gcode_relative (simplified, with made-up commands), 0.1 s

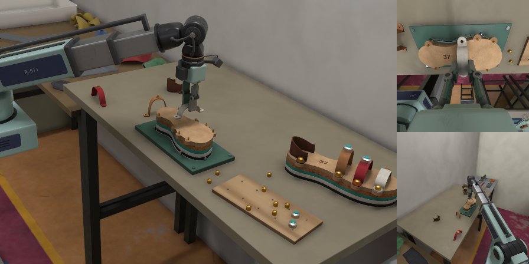R 504 -444 141, 0 1 -100, 1 -100 -1, 20. Base. Camera -339 -1517 795, 56 68 -48, 79 -61 7

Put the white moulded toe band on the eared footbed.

G91 G1 X-2.9 Y-16.6 Z-4.1 A0.0 B0.0 C0.0 S13.0
